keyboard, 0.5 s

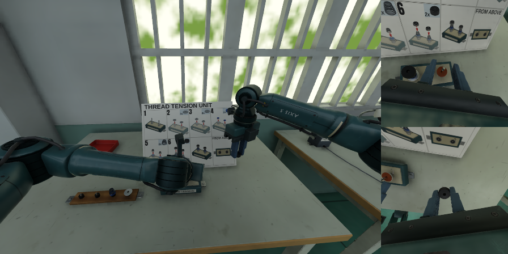R 173 309 390, 0 100 0, 89 0 45, 24. L -1 351 360, 18 65 74, 97 0 -24, 37. Base. Camera 447, 0 46 89, 100 0 0

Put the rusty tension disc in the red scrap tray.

R> x9 L> f20
